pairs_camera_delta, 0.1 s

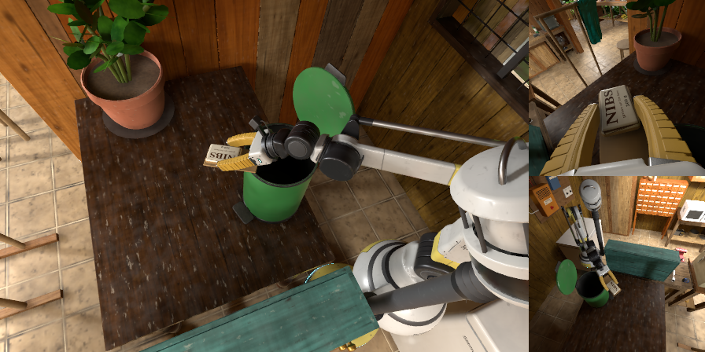R -114 -64 874, -79 9 60, 28 -83 49, 64. Camera 1157, 7 -48 -88

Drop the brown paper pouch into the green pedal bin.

position x=+47 y=-15 z=+19 rotation rx=-0.1 ry=+1.9 rz=+1.5 grip=-8
